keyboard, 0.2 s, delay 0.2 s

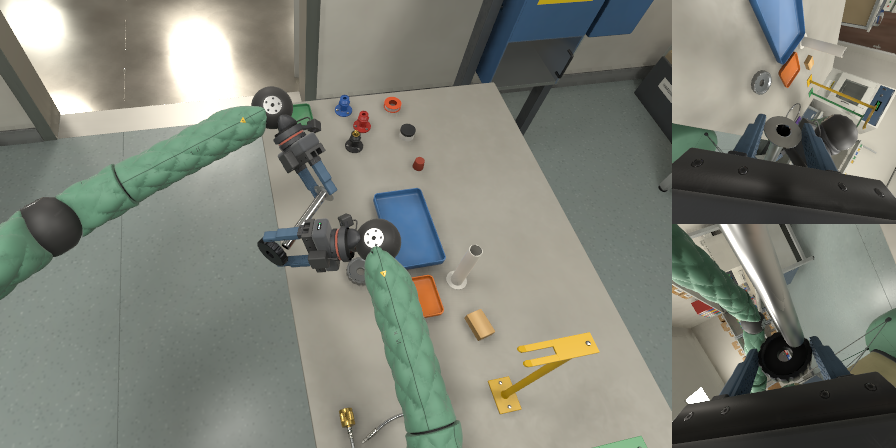R -62 860 469, -94 33 6, 31 93 -20, 69. L 32 856 615, 56 54 -63, 45 -84 -31, 49. Camera 1837, 6 85 53, 100 -7 0

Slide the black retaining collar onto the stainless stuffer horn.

R> a6 r1 s6 q1 l1 x10 L> a9 r2 s7 k2 e1 x10
